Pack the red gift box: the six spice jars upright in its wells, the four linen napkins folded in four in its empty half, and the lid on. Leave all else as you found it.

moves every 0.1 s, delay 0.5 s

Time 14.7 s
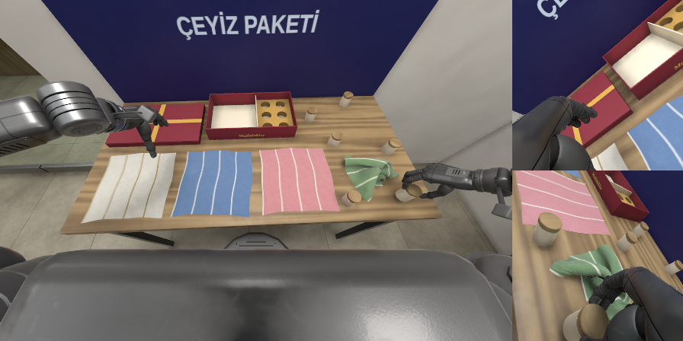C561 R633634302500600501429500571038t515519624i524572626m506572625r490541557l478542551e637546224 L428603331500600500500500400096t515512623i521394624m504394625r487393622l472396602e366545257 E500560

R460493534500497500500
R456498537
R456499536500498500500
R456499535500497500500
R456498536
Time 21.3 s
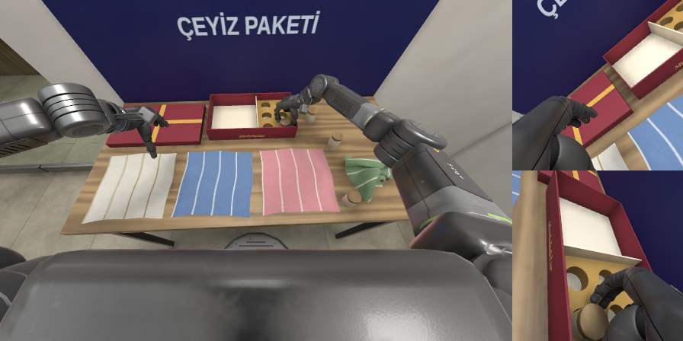C561 R533640385500600500416500555047t515514624i524576626m507577626r490542556l478541551e586580305 L428604331500600500500500400096t515512623i521394624m504394625r487393622l472396602e366545256 E500560

R501494499r500500502l500500502
R501485499r500500502
R501476500r500500502
R501474499r500500502
R500480499
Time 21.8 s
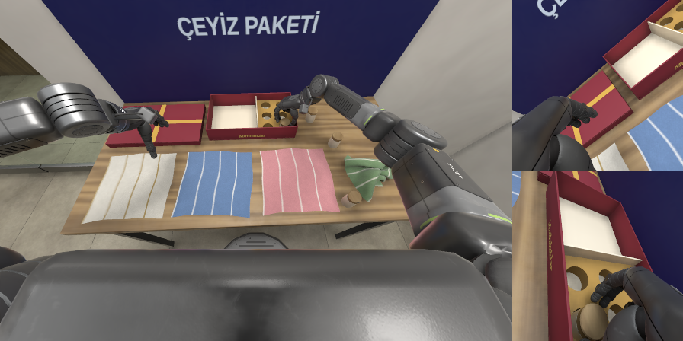C561 R533640385500600500416500555048t516515624i524578626m507578626r490540562l479539558e586580305 L428604331500600500500500400096t515512623i521394624m504394625r487393622l472396602e366545256 E500560

R501489499
R501496499
hold
hold
R501491499t499495500i500506500m500505500e502493501
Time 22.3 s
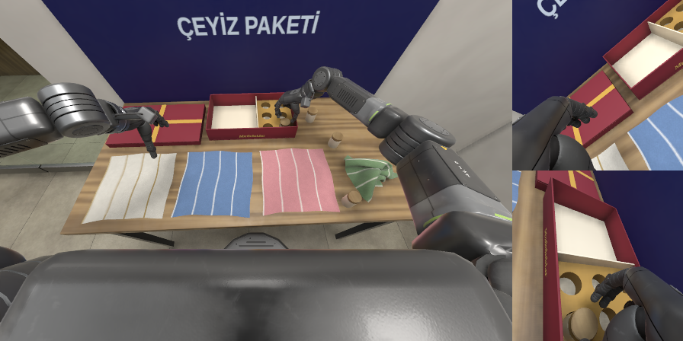C561 R533632385500600500416500555048t516515624i524578626m507578626r490540566l478539559e588576305 L428604331500600500500500400096t515512623i521394624m504394625r487393622l472396602e366545256 E500560

R502483497t499492500i500509500m500508500
R509477487i500507500
R516480473t500496500
R525487461
R528495454
R530499452e545497465
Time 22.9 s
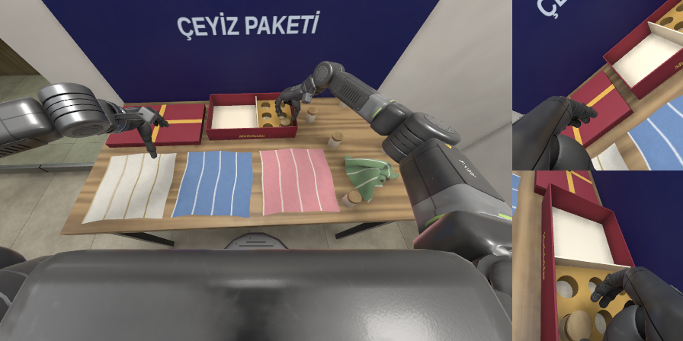C561 R533630385500600500416500555050t515514624i524579626m507579626r490540566l478539560e589575305 L428604331500600500500500400096t515512623i521394624m504394625r487393622l472396602e366545256 E500560

R529499453e541494464
R529499452
R529500452
R529500452
R529499452
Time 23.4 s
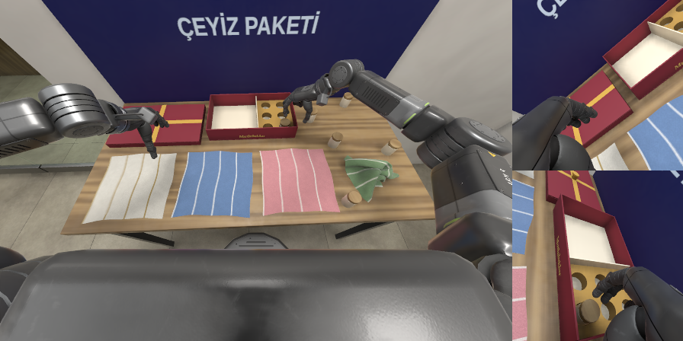C561 R543622370501600501416500555064t515507624i524586626m507586626r490540566l478539560e610572292 L428604331500600500499500400096t515512623i521394624m504394625r487393622l472396602e366545256 E500560

R529499452
R529500453
R528500453
R528499453
R529499453499499501500
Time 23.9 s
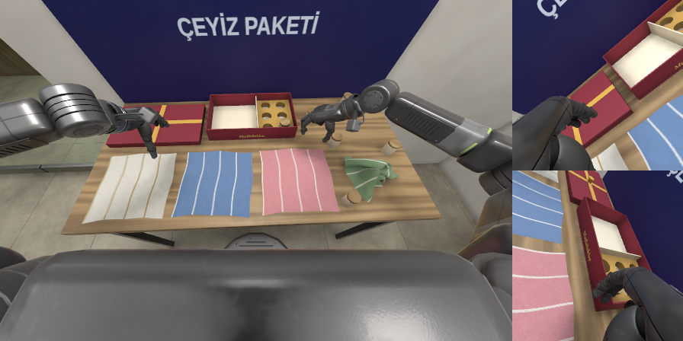C561 R555622348500600501416500555064t515507624i524586626m507586626r490540566l478539560e624570276 L428604331500600500500500400096t515512623i521394624m504394625r487393622l472396602e366545257 E500560

R529500453
R529500453
R527502455
R523510462e498477464
R517520473
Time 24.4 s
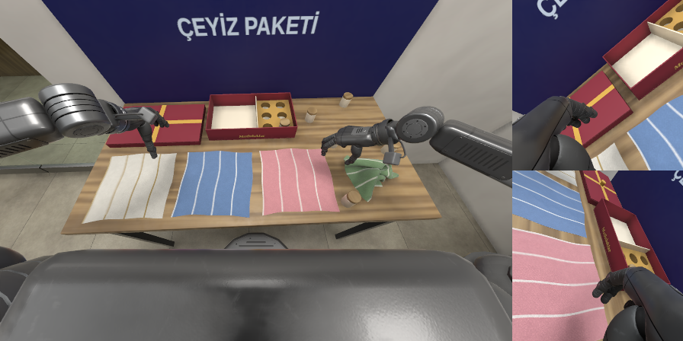C561 R570622325500600501416500555064t515507624i524586626m507586626r490540566l478539560e636561252 L428604331500600500500500400096t515512623i521394624m504394625r487393622l472396602e366545257 E500560

R509529486
R504533495
R500531500
R500525501
R500518501
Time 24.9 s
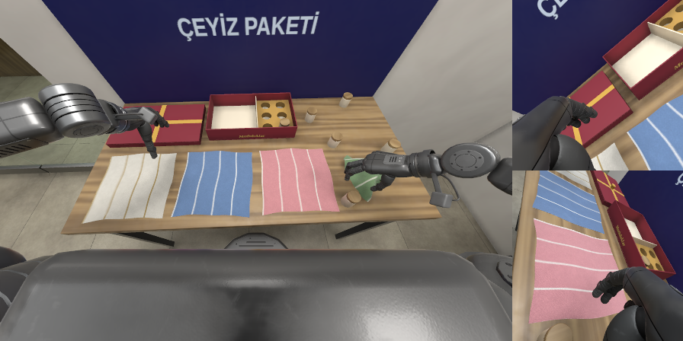C561 R583624302499600501416499554064t515507624i524586626m507586626r490540566l478539560e638545228 L428603331500600500500500400096t515512623i521394624m504394625r487393622l472396602e366545257 E500560

R500512501
R500506500
hold
hold
hold
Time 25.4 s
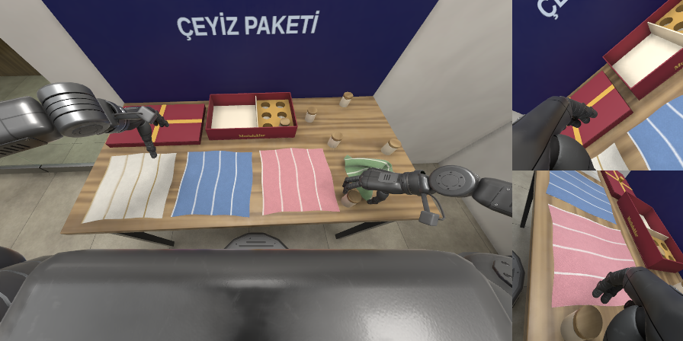C561 R586638298499600500416499554064t515507624i524586626m507586626r490540566l478539560e638548230 L428603331500600500500500400096t515512623i521394624m504394625r487393622l472396602e366545257 E500560

hold
R499499501
R499500502
R498500503
R499500502
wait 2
Rt500506500i500495500m500494500
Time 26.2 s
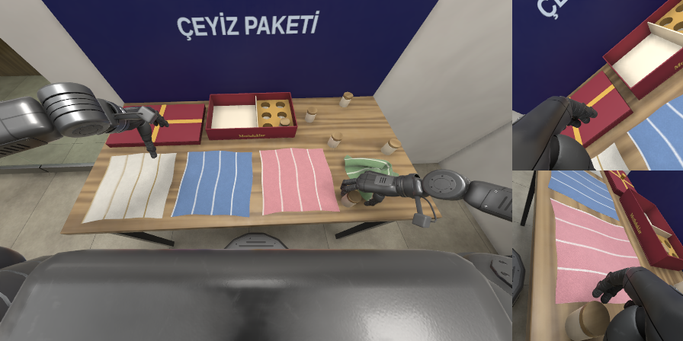C561 R586641298499600500416499554064t515507624i524586626m507586626r490540566l478539560e638549232 L428603331500600500500500400096t515512623i521394624m504394625r487393622l472396602e366545257 E500560

Rt500512500i500490500m500488500
Rt500512500i500489500m500488500
Rt500511500i500488500m500489500
Rt500503500i500494500m500499500
Rt500500499i500499500m500498499
Rt501507499i499498499m500495498r500500498l500501499
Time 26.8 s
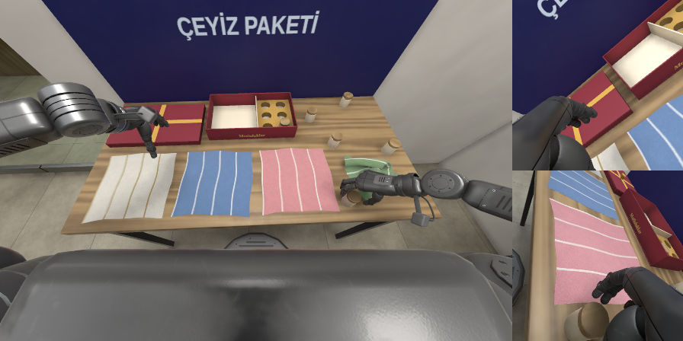C561 R585642298499600500416499554058t515510624i524583626m507583626r490540566l478539560e638550232 L428603331500600500500500400096t515512623i521394624m504394625r487393622l472396602e366545257 E500560

Rt501512498i499495499m499493498r500500497l501500497
Rr500500497l501501497
Rt500513498i500494499m500492498r500500497
Rr500500497l501500498
Ri499494499r500500497l500500498
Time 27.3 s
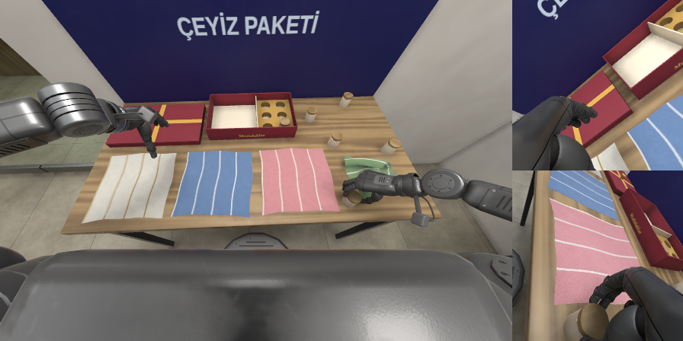C561 R585641298499600500416499554041t515518624i524573626m507574626r490540566l478539559e638550232 L428603331500600500500500400096t515512623i521394624m504394625r487393622l472396602e366545257 E500560

Rr500500497l500500498
hold
Rr500501497l500501498
hold
hold
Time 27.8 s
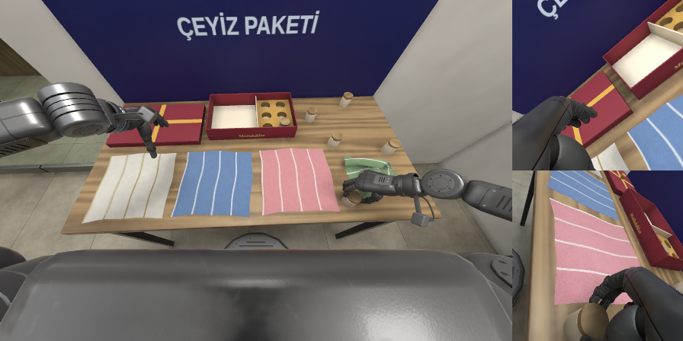C561 R585642298499600500416499554038t515519624i524572626m506573625r490540561l479540556e638550232 L428603331500600500500500400096t515512623i521394624m504394625r487393622l472396602e366545257 E500560

R500492500r500501499l500501498
R500484500
R500474501
R500468501r499501499
R499465501t501515497i500493499m500492498
R498465503t501516497m500491498r499501499
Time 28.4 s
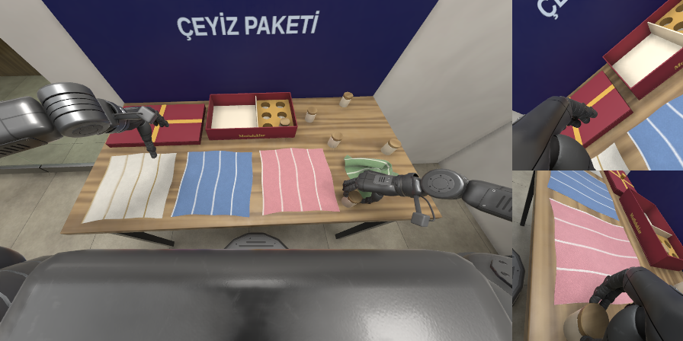C561 R585642298499600500416499554038t515519624i524572626m506573625r490541557l479541553e638550232 L428603331500600500500500400096t515512623i521394624m504394625r487393622l472396602e366545257 E500560

R492467510t501518496i499492498m500490497
R485471518
R476481529m499490497r500501500
R470492537
R466498542
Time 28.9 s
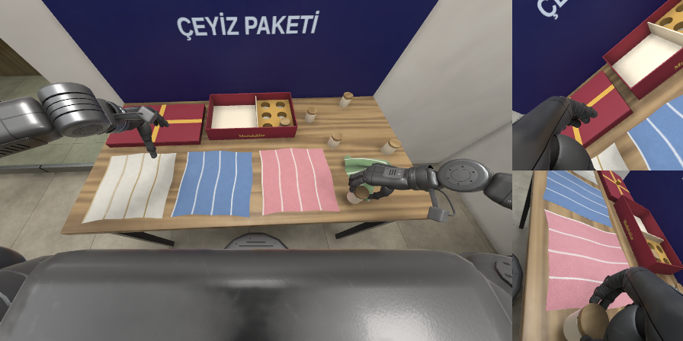C561 R585629299499600500416499554038t515519624i524572626m507573625r490542556l478542551e638545227 L428603331500600500500500400096t515512623i521394624m504394625r487393622l472396602e366545257 E500560

R466499543
R466499541e490528551
R466498540e486522551
R466498540
R466499541
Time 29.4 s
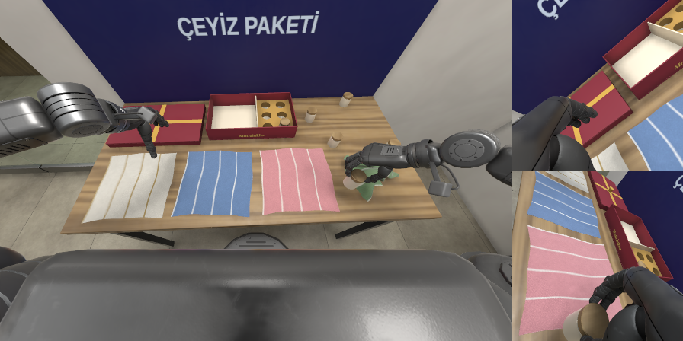C561 R577618309499600500416500554037t515520624i524571625m506573626r490543556l478542551e638550235 L428603331500600500500500400096t515512623i521394624m504394625r487393622l472396602e366545257 E500560

R466499541
R466498541
R466498540
R466499539
R466499540
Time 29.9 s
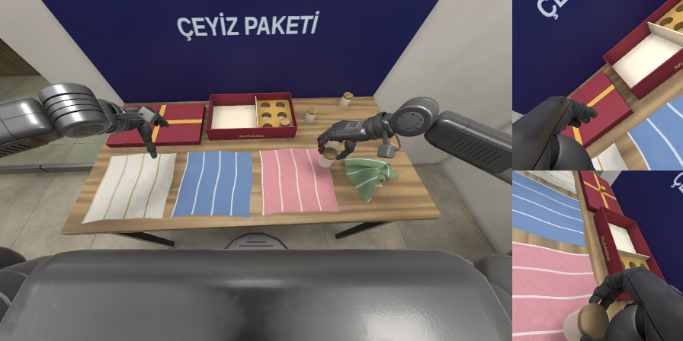C561 R560618329499600500416500554037t515520624i524571625m506573626r490543556l478542551e633564261 L428603331500600500500500400096t515512623i521394624m504394625r487393622l472396602e366545257 E500560

R467498540e463503538
R467498540e462499535
R467498539
R467498539
R468499539
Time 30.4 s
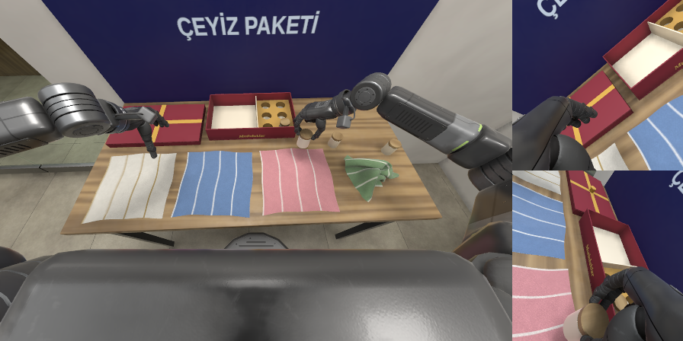C561 R541618352499600499416500554037t515520624i524571625m506573626r490543556l478542551e615572287 L428604331500600500500500400096t515512623i521394624m504394625r487393622l472396602e366545257 E500560

R469502538
R472506534
R481512523
R491518512
R499522504
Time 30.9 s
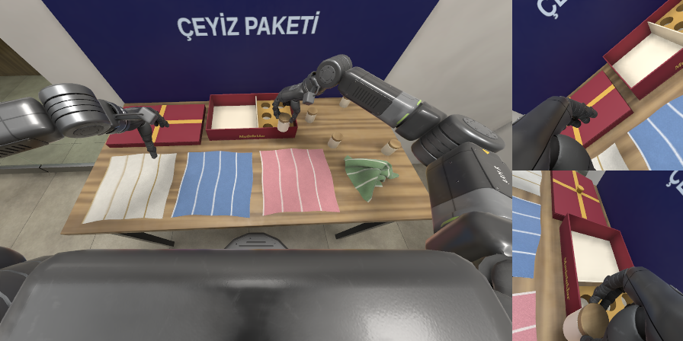C561 R526618370500600499416500554037t515520624i524571625m506573626r490543556l478542551e598572301 L428604331500600500500500400096t515512623i521394624m504394625r487393622l472396602e366545257 E500560

R502521500
R502517499
R501513499
R500506499
hold
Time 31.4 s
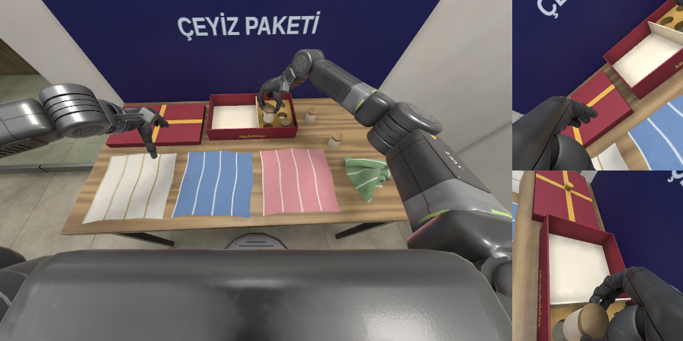C561 R514623385500600499416500554037t515520624i524571625m506573626r490543556l478542551e579574309 L428604331500600500500500400096t515512623i521394624m504394625r487393622l472396602e367545256 E500560

hold
hold
hold
hold
R502498498
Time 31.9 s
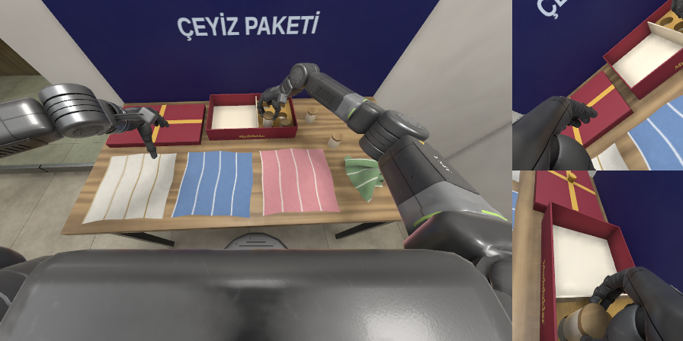C561 R514631385500600500416500554037t515520624i524571625m506573626r490543556l478542551e577578309 L428604331500600500500500400096t515512623i521394624m504394625r487393622l472396602e367545256 E500560

hold
R502498498t500518496
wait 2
R501500499
R501502499
R501505499
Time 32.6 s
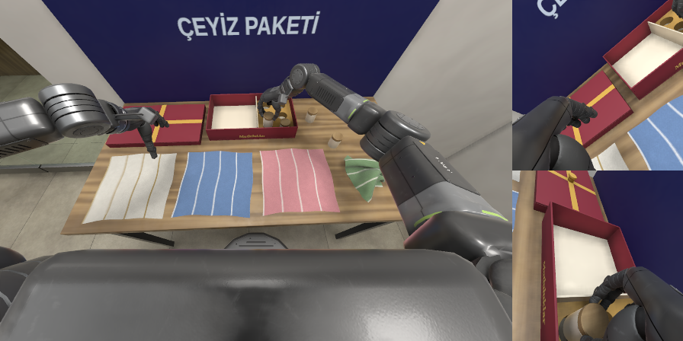C561 R514631385500600500416500554037t515520624i524571625m506573626r490543556l478542551e578578308 L428604331500600500500500400096t515512623i521394624m504394625r487393622l472396602e367545256 E500560

R501507499
R501508499
R501509499
R501509499
R501509499
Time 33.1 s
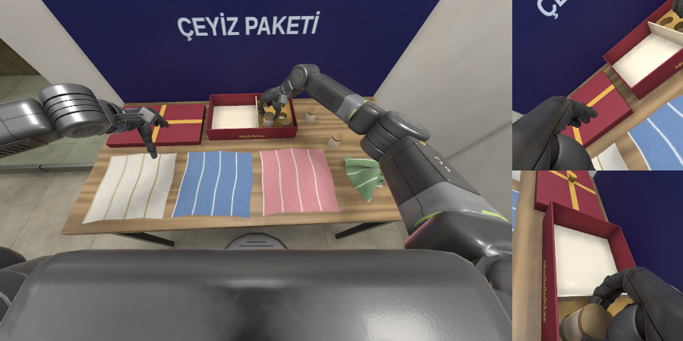C561 R515632385500600500416500554037t514520624i524571625m506573626r490543556l478542551e578578308 L428604331500600500500500400096t515512623i521394624m504394625r487393622l472396602e367545256 E500560

R501509499
R501508499e498501501
R501506499
R501504499
hold
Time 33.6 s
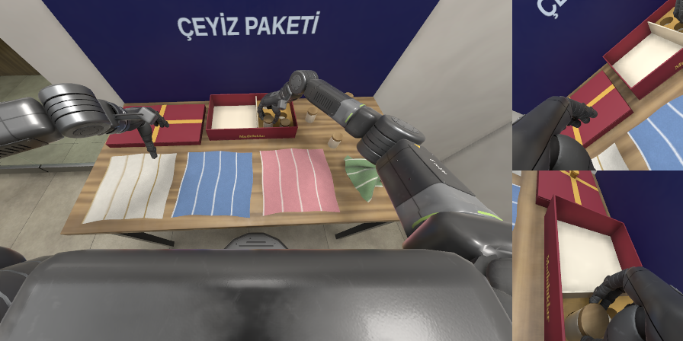C561 R515636385499600500416500554037t514520624i524571625m506573626r490543556l478542551e576580308 L428604331500600500500500400096t515512623i521394624m504394625r487393622l472396602e367545256 E500560

R500500499
hold
hold
Rt500509499i499496500m500495499
Rt501500500i500499500m500499500
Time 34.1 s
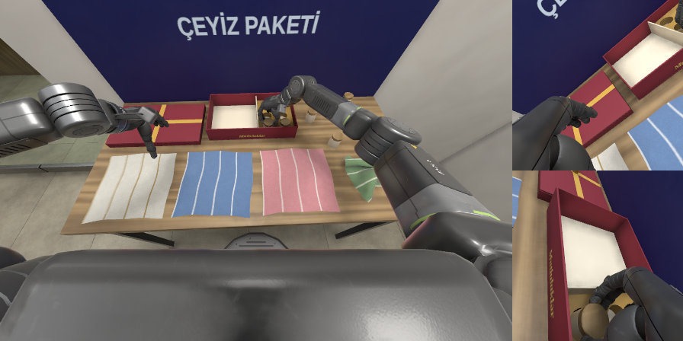C561 R515640385500600500416500554037t514520624i524571625m506573626r490543556l478542551e576581308 L428604331500600500500500400096t515512623i521394624m504394625r487393622l472396602e367545256 E500560

Rt500499500i500501500m500501500
Rt500499500i500502500m500502500
Rt500499500i500502500m500502500
Rt500498500i500503500m500503500
Rt500497500i500503500m500503500
Rt500498500i500503500r500499502l500499501
Rr500500504l501497503
Rt501501500r500499504l501498505
hold
Rr500497504l500500502
Rr500498504l500500502
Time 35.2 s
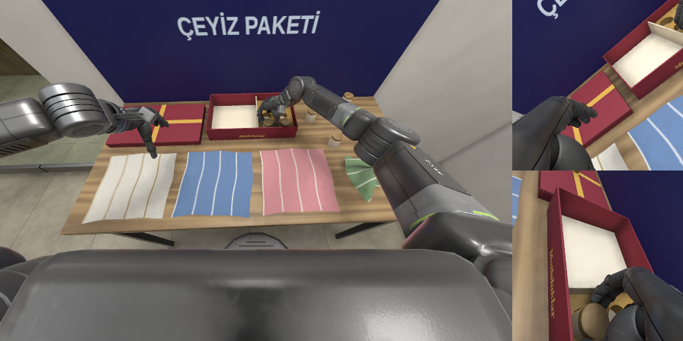C561 R514641385500600500416500554046t514515624i524576626m506577626r490543556l478542551e575581308 L428604331500600500500500400096t515512623i521394624m504394625r487393622l472396602e367545256 E500560

Rr500499505
R501493499r500500502l501500502
R501483499r500500502
R501475500l500500502
R502473499l500500502
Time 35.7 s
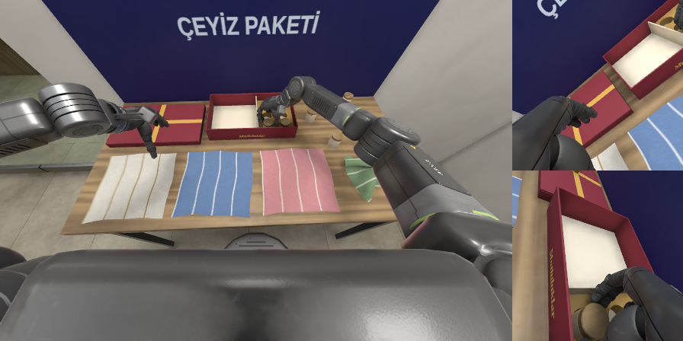C561 R514641385499600500416500554047t515516624i524577626m506578626r490540562l478539556e575581308 L428604331500600500500500400096t515512623i521394624m504394625r487393622l472396602e367545256 E500560

R502473499
R501472499
R500478499
R501487499
hold
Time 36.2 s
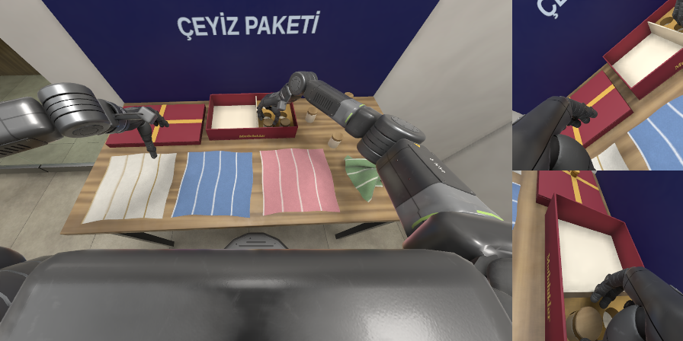C561 R514635385499600500416499554047t515516624i524577626m506578626r490540566l479539558e577579308 L428604331500600500500500400096t515512623i521394624m504394625r487393622l472396602e367545256 E500560

hold
hold
B503500500
B512500500
B526500500
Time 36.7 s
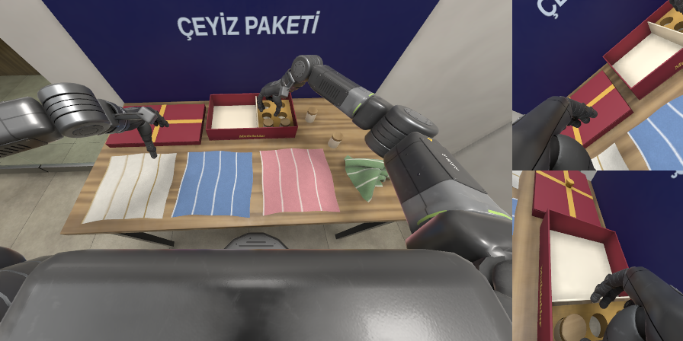C561 R514625385500600500416500554047t515516624i524577626m506578626r490540566l478539560e579575309 L428604331500600500500500400096t515512623i521394624m504394625r487393622l472396602e367545256 E500560

L501500503 B539500500
B548500500
B553500500
B554500500
B551500500
B543500500
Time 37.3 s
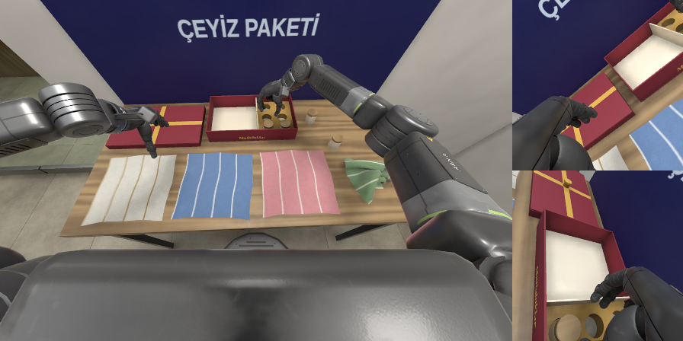C561 R515624386499600501416499554047t515516624i524577626m506578626r490540566l478539560e579575312 L428603332500600501500501400096t515512623i521394624m504394625r487393622l472396602e367545259 E500560

B533500500
B519500500
hold
hold
hold
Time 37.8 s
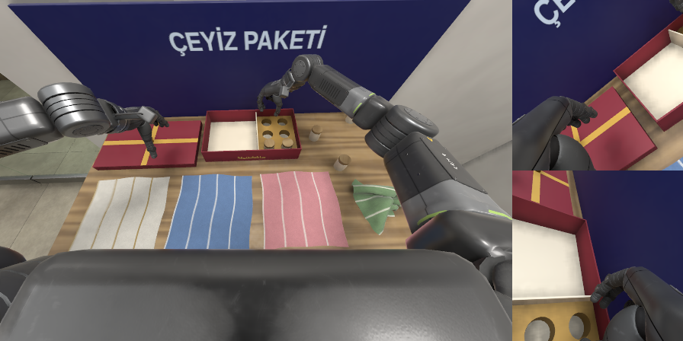C561 R515625384499600500416500554047t515516624i524577626m506578626r490540566l478539560e579575310 L428604330500600500500500400096t515512623i521394624m504394625r487393622l472396602e366545257 E500560

hold
hold
hold
hold
hold
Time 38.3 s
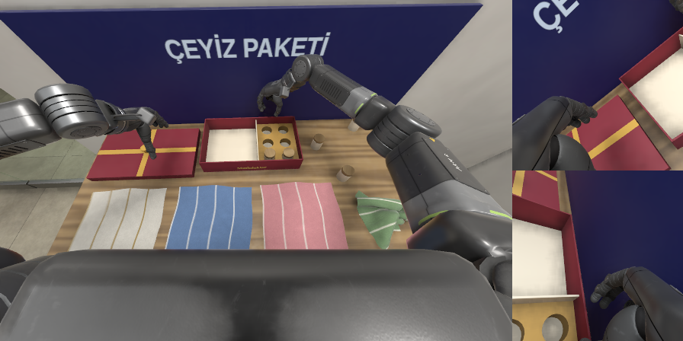C561 R515624384500600500416500554047t515516624i524577626m506578626r490540566l478539560e580575308 L428603330500600500500500400096t515512623i521394624m504394625r487393622l472396602e366545255 E500560

hold
hold
R506494497500501500500t500499500i500501500m500501500
R512491493500502500500t500493500i500507500m500507500
R527491486500504500500t500491500i500509500m500508500
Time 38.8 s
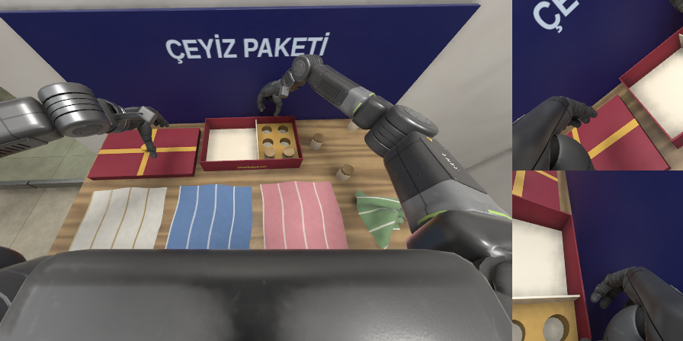C561 R515625385499600500416500554047t515516624i524577626m506578626r490540566l478539560e579575309 L428604331500600500500500400096t515512623i521394624m504394625r487393622l472396602e367545256 E500560

R540496478500506500500t500493500
R548498474500508500500
R548499473500508500500
R548499474500507500500
R547500475499507500500e541495469
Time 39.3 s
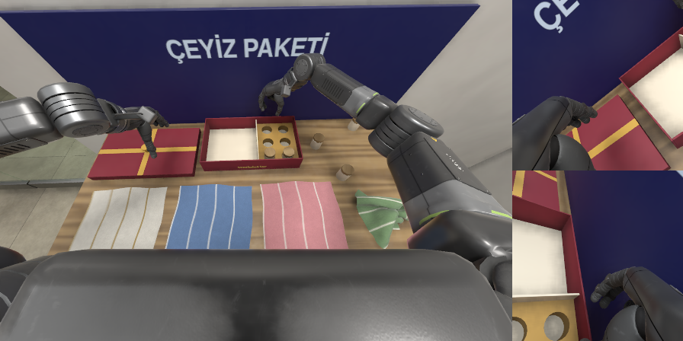C561 R517623384500600500417500555050t515514624i524579626m506580626r490540566l478539560e582574308 L428604331500600500500500400096t515512623i521394624m504394625r487393622l472396602e367545256 E500560

R547499474499508500500e539493467
R547499474499508500500e536492466
R548499474500507500500
R547500474500507500500
R547499474500508500500
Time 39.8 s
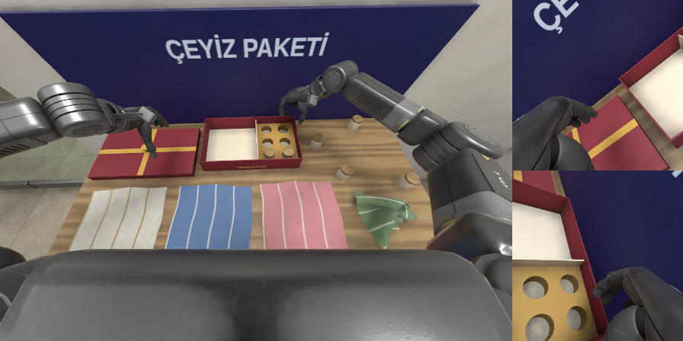C561 R538622372500600501424499565064t515507625i524586626m506586626r490540566l478539560e604575296 L428603331500600500500500400096t515512623i521394624m504394625r487393622l472396602e366545257 E500560

R547499475499508500500
R548499474499508500500
R547500474500507500500
R547500474500507500500
R547499475500507500500
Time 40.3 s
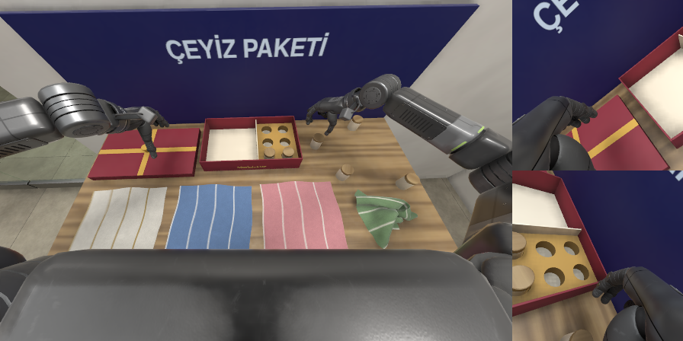C561 R562622359500600501433500575064t515507625i524586626m506586626r490540566l478539560e622572278 L428604331500600500500500400096t515512623i521394624m504394625r487393622l472396602e366545257 E500560

R547499475500508500500
R546499475499508500500
R547500475499508500500
R546499476500507500500
R547500475500508500500
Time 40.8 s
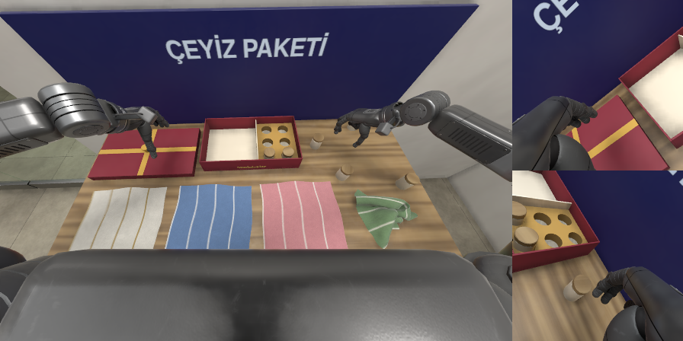C561 R585622347500600500444499583064t515507625i524586626m506586626r490540566l478539560e634565258 L428603331500600500500500400096t515512623i521394624m504394625r487393622l472396602e366545257 E500560

R547500474500508500500
R547500475500508500500
R547499476500507500500e499486477
R546499476499507500500
R544502476499507500500
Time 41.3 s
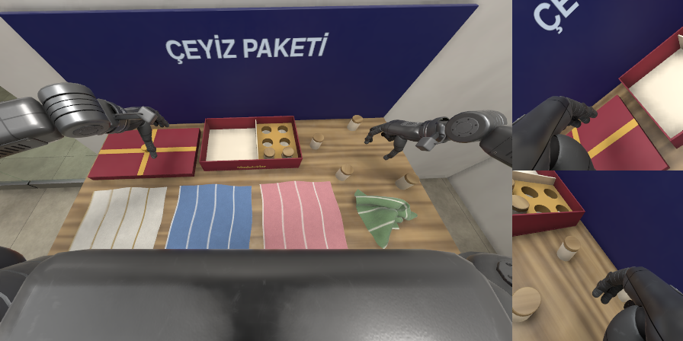C561 R609622334500600500456499590064t515507625i524586626m506586626r490540566l478539560e638554241 L428603331500600500500500400096t515512623i521394624m504394625r487393622l472396602e366545257 E500560

R536512480499506499500
R525522487500505499500
R512530494
R504532499
R499529501
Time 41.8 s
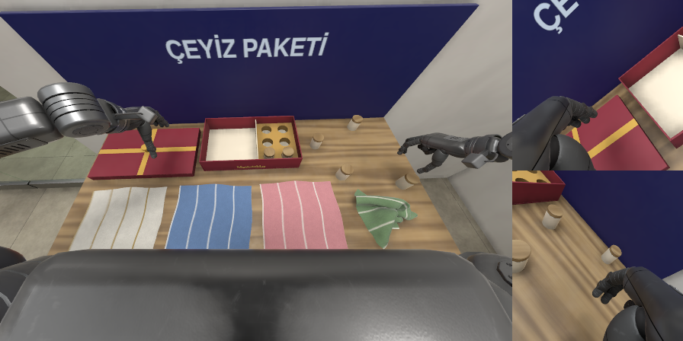C561 R632622322499600501468499595064t515507625i524586626m506586626r490540566l478539560e638545228 L428603331500600500500500400096t515512623i521394624m504394625r487393622l472396602e366545257 E500560

R499523501
R499516500
R499511500
R499506500
hold
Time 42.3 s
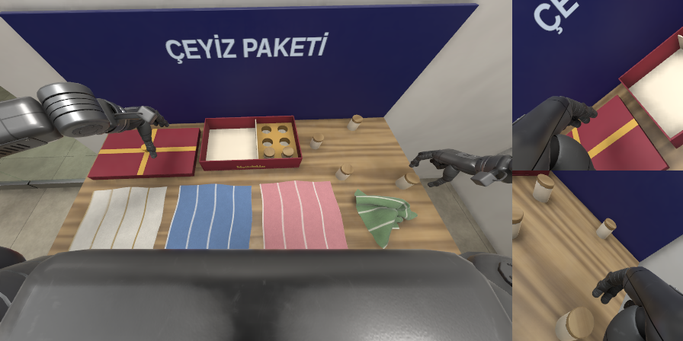C561 R644633315500600500475500597064t515507625i524586626m506586626r490540566l478539560e638546228 L428603331500600500500500400096t515512623i521394624m504394625r487393622l472396602e366545257 E500560

hold
hold
hold
hold
R498499502
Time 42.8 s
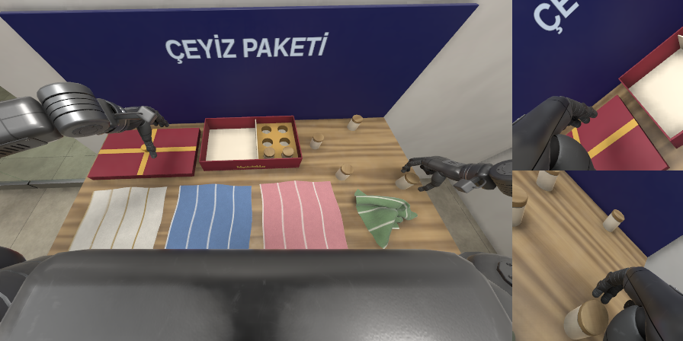C561 R644642315500600500475500597064t515507625i524586626m506586626r490540566l478539560e638549231 L428603331500600500500500400096t515512623i521394624m504394625r487393622l472396602e366545257 E500560

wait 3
Rt500505500i500496500m500495500
Rt500511500i500491500m500490500
Rt500512500i500489500m500488500
Rt500511500i500488500m500488500
Rt500504500i500494500m500499499
Rt500498500m500498499
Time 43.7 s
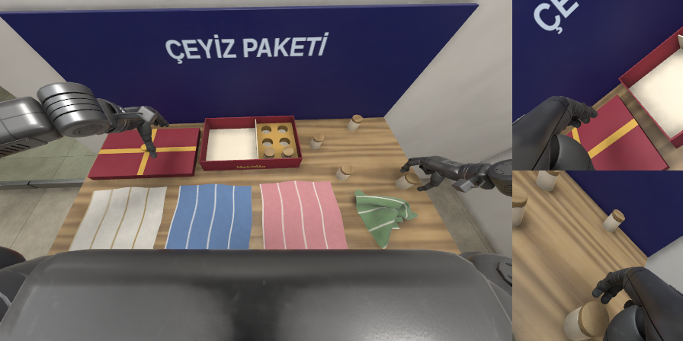C561 R643642316500600500475500597064t515507625i524586626m506586626r490540566l478539560e638549231 L428603331500600500500500400096t515512623i521394624m504394625r487393622l472396602e366545257 E500560

Rt500505499i499498499m500495498r500500499l500500499
Rt501512498i499495499m500492498r500500497l501500497
Rt501513498
Rt501513498i500494499m500493499r500500497l501501497
Rt500513498r500500497l501501497
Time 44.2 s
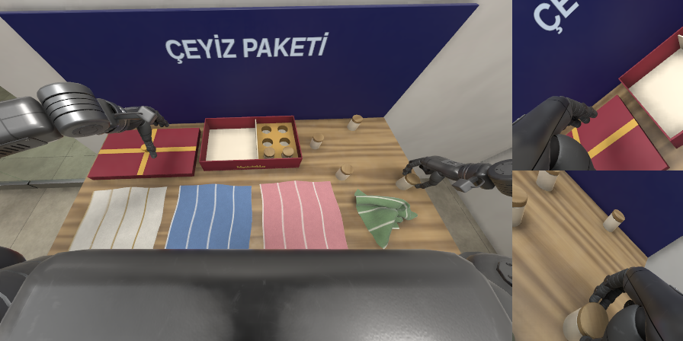C561 R643642316500600500475500597040t515519625i524573626m506574626r490540566l478539560e638549231 L428603331500600500500500400096t515512623i521394624m504394625r487393622l472396602e366545257 E500560

Ri499493499m500492498r500500497
Rt500514497r500500497l500500498
Rr500500497l500500498
Rt501515497m500492498l500500498
Rr500501498l500501498
